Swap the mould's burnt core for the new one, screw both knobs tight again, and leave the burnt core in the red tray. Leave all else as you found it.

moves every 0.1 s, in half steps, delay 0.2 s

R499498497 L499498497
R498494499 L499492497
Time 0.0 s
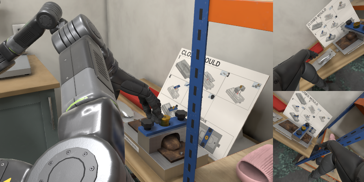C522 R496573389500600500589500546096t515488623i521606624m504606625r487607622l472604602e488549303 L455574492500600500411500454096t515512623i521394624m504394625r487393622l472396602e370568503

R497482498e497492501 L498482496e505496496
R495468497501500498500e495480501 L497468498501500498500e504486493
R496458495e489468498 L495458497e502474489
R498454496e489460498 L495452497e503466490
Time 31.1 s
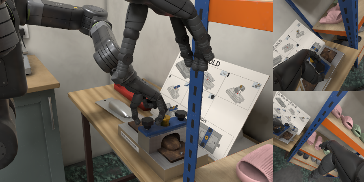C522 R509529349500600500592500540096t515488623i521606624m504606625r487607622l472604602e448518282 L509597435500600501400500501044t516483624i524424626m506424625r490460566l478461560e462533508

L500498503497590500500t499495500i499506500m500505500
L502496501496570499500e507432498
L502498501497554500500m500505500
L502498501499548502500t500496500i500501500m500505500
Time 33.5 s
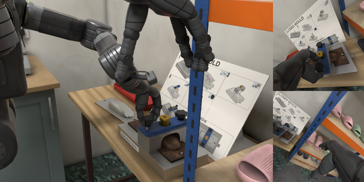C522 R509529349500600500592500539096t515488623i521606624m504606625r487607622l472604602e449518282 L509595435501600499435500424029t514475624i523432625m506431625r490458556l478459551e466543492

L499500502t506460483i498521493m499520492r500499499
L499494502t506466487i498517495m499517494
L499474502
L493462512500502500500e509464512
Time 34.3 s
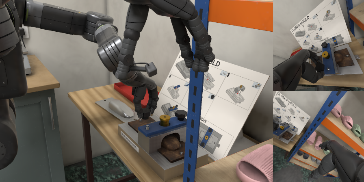C522 R509529349500600500592500539096t515488623i521606624m504606625r487607622l472604602e449518282 L506591440501600500435501424029t516476624i523431626m506431625r490457555l478458550e467537494

L448536586500522500500t503462484i498521493m500519492e442496589
L448536586502522501500t504458481i497523492m499521491
L449534587502522501500t506454477i497525490m499523489
L450536586499522502500
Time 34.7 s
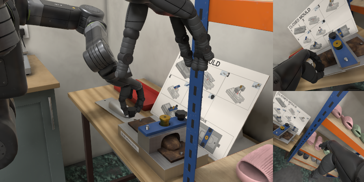C522 R509529349500600500592500540096t515488623i521606624m504606625r487607622l472604602e449518282 L495599458500600500424500435029t515476624i524432625m506431625r490457555l478458550e457534514

L451538581499520502500
L457542573500518500500
L469546552500512500500
L482550529500506500500
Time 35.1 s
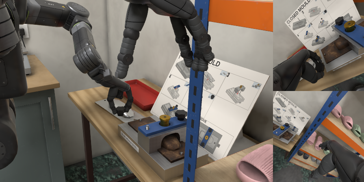C522 R509529349500600500592500540096t515488623i521606624m504606625r487607622l472604602e449518282 L485607475500600500415500448029t515476624i525432625m507431625r490457555l478458550e440533531

L494554513
L498556506t504460483i496520493m499519492r500499500
L500552503t503466487i497517495m499516494
L500544503e506520489
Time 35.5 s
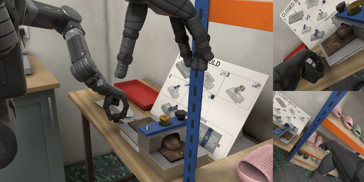C522 R509529349500600500592500539096t515488623i521606624m504606625r487607622l472604602e448518282 L482618481500600500413500451029t515476624i525432625m507431625r490457555l478458550e431537536

L500524503
Lt504466487i497518494
L499500502
hold
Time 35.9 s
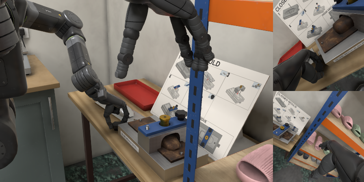C522 R509529349500600500592500540096t515488623i521606624m504606625r487607622l472604602e448518282 L482625481500600500413500451029t515476624i524432626m507431625r490457556l478458550e432541534

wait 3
L500502503
hold
hold
L500500503t503473491i499514496m499513495
Lt501492498i500504499m500504499
L500498503t500501500i500499500m500499500
Lt500501500i499498500
Lt500501500i499498500m500498500
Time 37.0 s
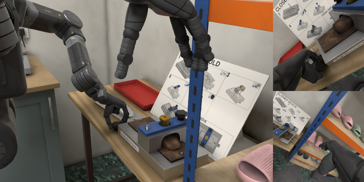C522 R509529349500600500592500539096t515488623i521606624m504606625r487607622l472604602e448518282 L482625481500600500413500451030t515476624i524431625m506431625r490457556l478458550e432541534

L499496502t500501500i500498500m500498500
L499476502t500506500i500495500m500494500r500501502l500501501
L502452501500502500500t500504500m500495500r500502504l500501503
L512428497500510500500t500504500i500496500m500496500r500501503l501503504e502454514
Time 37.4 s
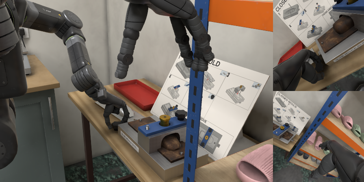C522 R509529349500600500592500539096t515488623i521606624m504606625r487607622l472604602e448518282 L482625481500600500413500451035t515479624i523429626m506428626r490457556l478458550e432541534

L524418489500522500500m500499500r500502506l501502505e507440513
L540428478500542500500r500501504l500501503e510436510
L556442471500562500500t501500500r500500504l500500502
L564456467499572502500t500499500r500500502l500500502
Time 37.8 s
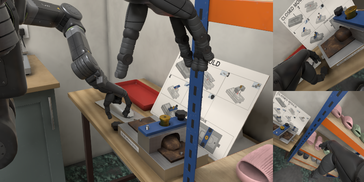C522 R509529349500600500592500540096t515488623i521606624m504606625r487607622l472604602e448518282 L484612480500600500409500458045t515483624i523424626m506423626r490458560l479461554e432533536

L566462465499574502500r500500502e525436491
L566464465499576502500r500500502e534430483
Re500498500 L566466465498574499500r500500502l501500502e544426471
L560470469498566499500
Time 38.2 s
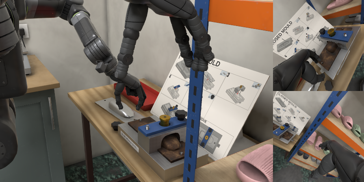C522 R509529349500600500592500540096t515488623i521606624m504606625r487607622l472604602e448518282 L496602473499600501400499504044t515483624i524424626m506423626r490459564l478461557e436520536

L551474471497558500500r500501501
L543480475497550500500e566396417
L528484484497536500500e554408418
L521486493500522500500e534440438
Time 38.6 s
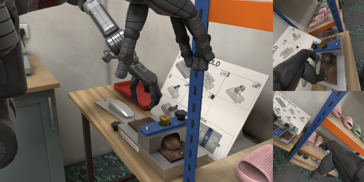C522 R509529349500600500592500539096t515488623i521606624m504606625r487607622l472604602e448518282 L508596466499600501413498550044t515483624i524424626m506423626r490459566l479461559e446504528

L518490494500514497500e515490478
L518492494500514497500e498532516
L512494497498514499500e489558537
L511494499500514500500e487554533
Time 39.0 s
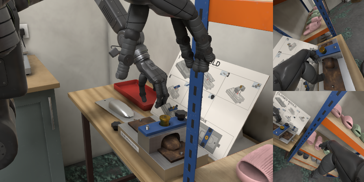C522 R509529349500600500592500539096t515488623i521606624m504606625r487607622l472604602e448518282 L514593462500600501425499566044t515483624i524424626m506423626r490460566l479461559e454491516

L512492497500514500500e494548521
L513494493500514500500e499540512
L513492493500514500500e499530507
L517494491500520500500e508542499
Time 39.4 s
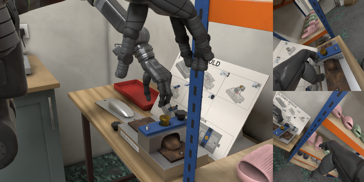C522 R509529349500600500592500540096t515488623i521606624m504606625r487607622l472604602e449518282 L517592462500600501432499573044t515483624i524424626m506423626r490460566l479461559e451502522

L534492483500542500500e522568485
L554490474500562500500e539584460
L562492467499574502500e559576425
L560498466500572500500
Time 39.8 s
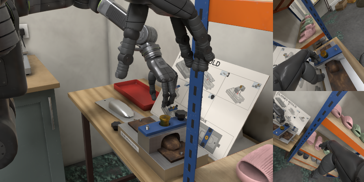C522 R509529349500600500592500539096t515488623i521606624m504606625r487607622l472604602e448518282 L521591459500600501446499584044t515483624i524424626m506423626r490460566l479461559e453511522

L551514471498560499500
L536530480498542499500t500497500i500504500m500504500
L520540490500522500500t500495500i500506500m500506500
L508540499
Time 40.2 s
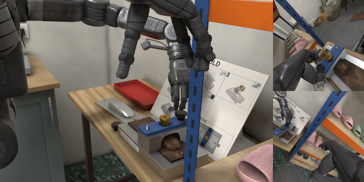C522 R510529349500600500592500539096t515488623i521606624m504606625r487607622l472604602e448518282 L534591452499600500492500600044t515483624i524424626m506423626r490460566l479461559e466525504

L500526503t500496500i500506500m500506500
Lt500501500i500506500m500506500
Lt500501500i500501500m500501500
Lt502480495i499509497m500509496r500500498l500499499
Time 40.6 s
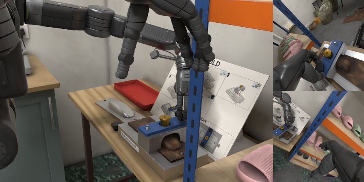C522 R509529349500600500592500539096t515488623i521606624m504606625r487607622l472604602e449518282 L537599450499600500502500600034t515479624i524429626m506429626r490460566l479461559e469532493

L499500504t504461486i498517494m499516492r500500497l500500497
L499500504500494500500t506452477i497524491m499522489
L500498503501468498500t505454478r500500497l501500497
L500498503501440498500t505454478i497525491m499524490r500500497e477474568
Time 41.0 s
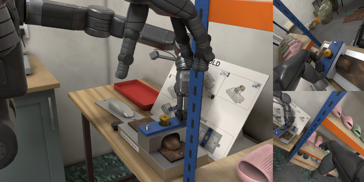C522 R509529349500600500592500540096t515488623i521606624m504606625r487607622l472604602e449518282 L537599450499600500501500600030t515477624i524432625m506431625r490460565l479461558e469532493

L500498503498426499500l501499498
L500498503498424499500m499524489r500500497l500500498
L500498503501424498500e489428530
L502498501501428498500t507454477r500500497l500500498
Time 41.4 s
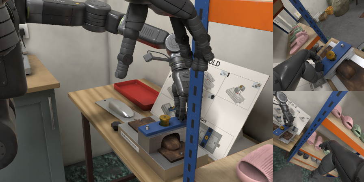C522 R509529349500600500592500540096t515488623i521606624m504606625r487607622l472604602e449518282 L536599450499600501467499595029t514476624i525433625m507431625r490460561l479461555e465527504

L499498502498440499500t508458481i495521493m495523490l500499498e514402473
L499498502498450499500t510458481i494520493r500499498
L502500501500456500500t510462484i495517494m496521491l500499499
L502500504500466500500t509466487i496517495m499518493r499499499l500499499
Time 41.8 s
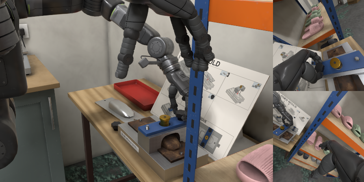C522 R509529349500600500592500539096t515488623i521606624m504606625r487607622l472604602e448518282 L536599450500600501426500568028t511476624i526434625m510431625r491460558l479460553e465511506

L499498504500482500500t506463485i498518494r499499499
Lt506459482i497521492m499520491l500499499
L499500504500498500500t504465487i497519494m500517493r500499499
Li497518494r500498499
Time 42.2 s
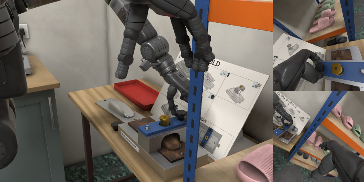C522 R509529349500600500592500539096t515488623i521606624m504606625r487607622l472604602e448518282 L537599450500600500413500549029t516476624i524432626m505432625r490459557l478459551e469495491

Lt504464485i497520493m500518492
Lt504459482i498522492m500520491
L500498503t502476493i499513497m500512496
Lt500498500i500501500m500501500r500501500e499506507
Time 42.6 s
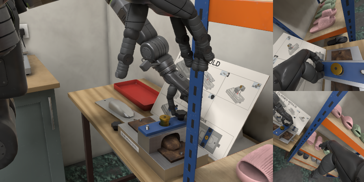C522 R509529349500600500592500540096t515488623i521606624m504606625r487607622l472604602e449518282 L537599450500600500413500548029t517476624i523432626m505432625r490457556l478458551e469495491

L499496502t500501500i499499500m499499500
Lt500501500i499498500m500498500
Lt500501500i499498500m500498500
Lt500502500i500498500m500498500
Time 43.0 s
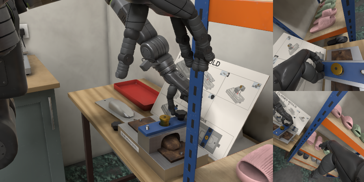C522 R509529349500600500592500540096t515488623i521606624m504606625r487607622l472604602e449518282 L537598450500600500412500548033t517478624i524430626m505430626r490458556l478458551e469495492

L504498498t499508499i500493499m500493499r500501502l500501501
L513498493t499506500r500501506l501502505
L518500481t499503500i500497500m501496500r500501505l500502504e503534512
L513500464t499499500m501500500l500500505e508530496
L513498457t499494500r500500502l500501504e508522486
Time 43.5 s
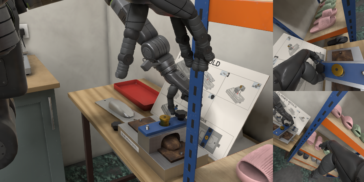C522 R509529349500600500592500540096t515488623i521606624m504606625r487607622l472604602e448518282 L538598450500600501412500548046t516484624i523424625m506424625r490459558l478459552e469497493

L527496460t500490500r500500502l501501504e510534487
L539496480t500486500r500500502e508554503
L544498509t497485499r500500502e500560520
L534498537t495488499r500500502e492556532
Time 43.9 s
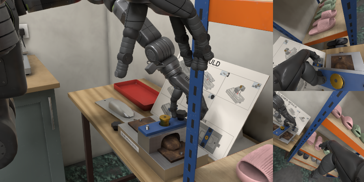C522 R509529349500600500592500540096t515488623i521606624m504606625r487607622l472604602e448518282 L541598442500600500412500548054t517492625i523424626m506424625r490459562l478461558e470503492

L515500555t493494499r500500502e488542541
L494500559t492501500r500500502e479524550
L471504546t493507501e476512550
L458502521t496511501e482506539
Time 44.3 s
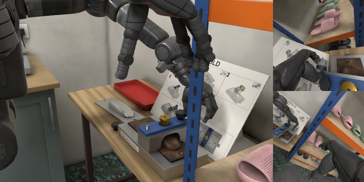C522 R510529349500600500592500539096t515488623i521606624m504606625r487607622l472604602e449518282 L548598446500600500412500548033t518471623i523424626m506424625r490459565l479461559e469513497

L456500491t499511501e487506526
L466498468t502509501e497508508
L483496451t506507501e507512488
L501496447t509502501
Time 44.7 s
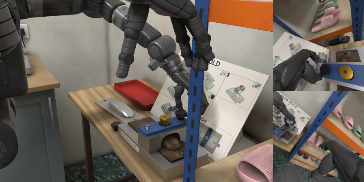C522 R510529350500600500592500540096t515488623i521606624m504606625r487607622l472604602e449518283 L542598452500600501412500548040t508479623i523424626m506424625r490459566l479461559e465515506

L522496453t512495501
L537496476t510487501
L543498506t504483500
L537498534t499484499
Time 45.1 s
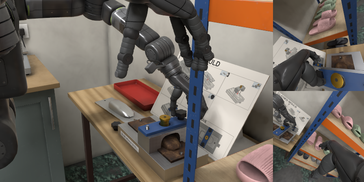C522 R509529349500600500592500540096t515488623i521606624m504606625r487607622l472604602e448518282 L541598443500600501412499548059t515497624i523424626m506424625r490459566l479461559e467518503

L519498553t495488499
L497500559t492495499
L475502551t490504501e480486538
L459504529t489513502
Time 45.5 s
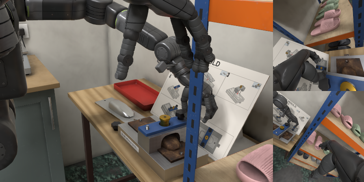C522 R509529348500600500592500539096t515488623i521606624m504606625r487607622l472604602e449518282 L548597445500600500412500548034t525473623i523424626m506424625r490459566l479461559e467521501

L453504498t493519503
L461502469t498521503
L477500449t504517502
L498498445t509509501
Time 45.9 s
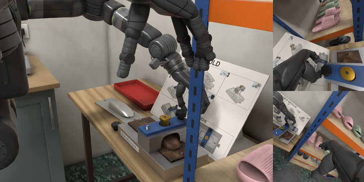C522 R510529350500600500592500540096t515488623i521606624m504606625r487607622l472604602e449518283 L544597452500600500412500548030t510469622i523424626m506424625r490459566l479461559e464518508

L522498453t512500501
L537498479t511491501
L543498506t505486501
L535498533t500484500e501510496
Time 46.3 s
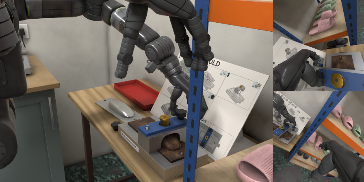C522 R509529349500600500592500540096t515488623i521606624m504606625r487607622l472604602e448518282 L541598443500600501412499548060t514499624i523424626m506424625r490459566l479461559e467518503

L521498555t495485500e496504512
L499500563t492491500
L478502557t489501501
L461506533t487512502
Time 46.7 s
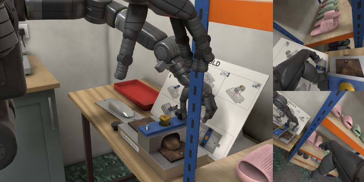C522 R509529348500600500592500539096t515488623i521606624m504606625r487607622l472604602e448518282 L547597444500600500412500548039t529477623i523424626m506424625r490459566l479461559e468520501

L452508506t486521503
L456508475t491528504
L470506451t498528504
L495500442t506519502e519496464
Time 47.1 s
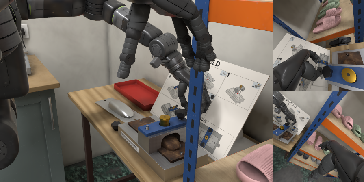C522 R510529349500600500592500540096t515488623i521606624m504606625r487607622l472604602e449518283 L544596452501600500412501548022t514461620i523424626m506424625r490459566l479461559e464517508

Re500500500 L520498452t512507501
L537498476t514496501
L543500503t510486501
L538494533t502483500
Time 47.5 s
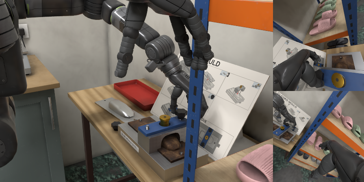C522 R509529349501600500592500540096t515488623i521606624m504606625r487607622l472604602e448517282 L541597443500600501412499548064t508503623i523424626m506424625r490459566l479461559e467517503

L524496554t495482500
L503498564t491485500e488498529
L483502560t486493501
L461506543t483506502
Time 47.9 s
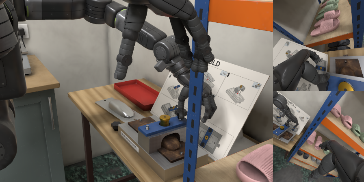C522 R509529348500600500592500539096t515488623i521606624m504606625r487607622l472604602e448518282 L547597444500600500412500548046t533485623i523424626m506424625r490459566l479461559e468520501

L446510516t483518504
L443512498t482528505
L446508491t486540507
L455506493t493548508
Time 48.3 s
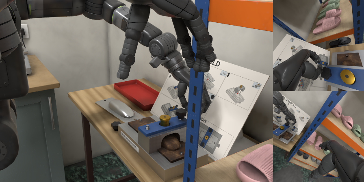C522 R510529349500600500592500539096t515488623i521606624m504606625r487607622l472604602e449518282 L543596450501600500412501547013t518452616i523424626m506424625r490459566l479461559e464517508

L471510498t504546505e494516508
L498506506t511518502e495522506
L508500509t511493501
Lt509483501
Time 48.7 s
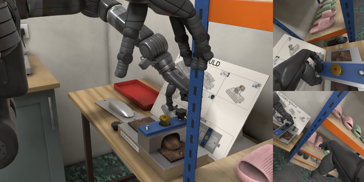C522 R509529350500600500592500540096t515488623i521606624m504606625r487607622l472604602e448518283 L536597450500600500412500548056t503494623i523424626m506424625r490459566l479461559e462516511

hold
Lt502492500
hold
hold
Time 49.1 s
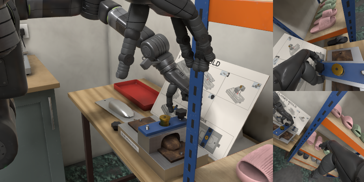C522 R510529349500600500592500539096t515488623i521606624m504606625r487607622l472604602e448518282 L537597450500600500412500548047t514486624i523424626m506424625r490459566l479461559e462518511

L497496500
L497496500
hold
hold
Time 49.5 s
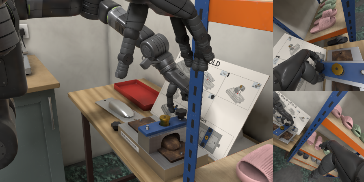C522 R509529349500600500592500540096t515488623i521606624m504606625r487607622l472604602e448518282 L537597450500600500412500548044t514483624i523424626m506424625r490459566l479461559e462518511

L496500502499522502500
L498500503499544502500
L500498503500556500500
L502498501500560500500t501498500i500504499m500503500e492572497
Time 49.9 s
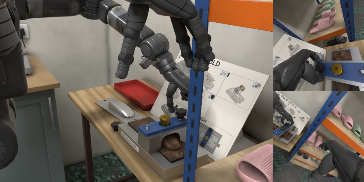C522 R509529349500600500592500539096t515488623i521606624m504606625r487607622l472604602e448518282 L536597450500600500415499553044t514483624i523424626m506424625r490459566l479461559e462518511

L500498500500568500500t501496500i500506499m500505500e498588480
L499500502500576500500i500506500e505586458
L499500502498572499500t500496500m500505500e516560444
L497502500498544499500t500496500i500504500m500505500
